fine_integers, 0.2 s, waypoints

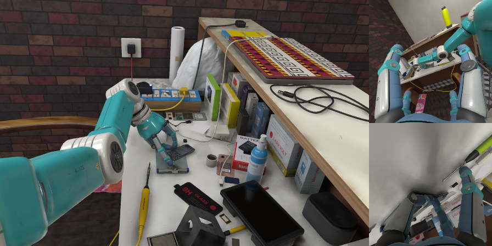R 591 -537 13, -5 -62 -78, -7 -78 62, 0, tips 0 -2 119, 75 0 122, 0 11 125, -77 0 121. L 338 62 326, 8 -99 -7, -95 -10 31, 126, tips 0 73 123, 73 0 123, 0 -73 123, -73 0 123. Camera -131 -443 528, 85 -16 -51, -14 -99 7
59073,-53702,1301,24706,-1093,-321,0,0,-194,11865,7499,0,12234,0,1146,12477,-7672,0,12081,33797,6190,32622,14496,-9650,10091,12610,0,7273,12311,7281,0,12308,0,-7281,12307,-7281,0,12308

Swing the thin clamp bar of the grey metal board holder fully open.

58888,-53867,392,24047,-1424,659,0,0,1725,10225,7489,0,12241,0,-2873,8570,-7532,0,12153,33795,6137,32539,14477,-9723,10150,12610,0,7274,12311,7282,0,12307,0,-7281,12307,-7282,0,12307
